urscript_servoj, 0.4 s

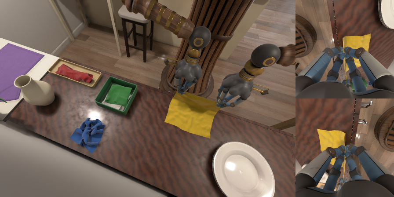R joints 36 88 -109 121 64 -72 -47, 600 -69 108, 23 4 -97, -71 69 -14, 0, tips 0 -10 182, 13 1 182, 1 10 184, -11 -1 184. L joints 48 83 -106 123 62 -75 -58, 603 143 108, 23 -5 -97, 73 67 14, 1, tips 0 11 181, 13 -3 181, 0 -9 182, -10 1 184. Torso joints 353. Base. Camera 1036 -112 745, -44 -15 -88, -35 93 2
servoj([0.6362, 1.5305, -1.8999, 2.1059, 1.1150, -1.2590, -0.8136]) # right
rq_move(255) # right
set_thumb([0.000, -0.010, 0.182]) # right
set_index([0.013, 0.001, 0.182]) # right
set_middle([0.001, 0.010, 0.184]) # right
set_ring([-0.011, -0.001, 0.184]) # right
servoj([0.8410, 1.4489, -1.8582, 2.1503, 1.0794, -1.3004, -1.0121]) # left
rq_move(254) # left
set_thumb([0.000, 0.011, 0.181]) # left
set_index([0.013, -0.003, 0.181]) # left
set_middle([0.000, -0.009, 0.182]) # left
set_ring([-0.010, 0.001, 0.184]) # left
set_torso([0.353])
set_base([0.000, 0.000, 0.0000])

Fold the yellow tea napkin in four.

servoj([0.5996, 1.5277, -1.8358, 1.8923, 1.4077, -1.2745, -1.0604]) # right
set_thumb([0.000, 0.005, 0.173]) # right
set_index([-0.006, 0.000, 0.172]) # right
set_middle([0.000, -0.011, 0.173]) # right
set_ring([0.012, -0.001, 0.172]) # right
servoj([0.7645, 1.4736, -1.7987, 1.9303, 1.3751, -1.3282, -1.2104]) # left
rq_move(255) # left
set_thumb([0.000, -0.002, 0.173]) # left
set_index([-0.006, 0.000, 0.171]) # left
set_middle([0.000, 0.009, 0.172]) # left
set_ring([0.011, 0.000, 0.173]) # left
set_base([0.000, 0.000, -0.0001])
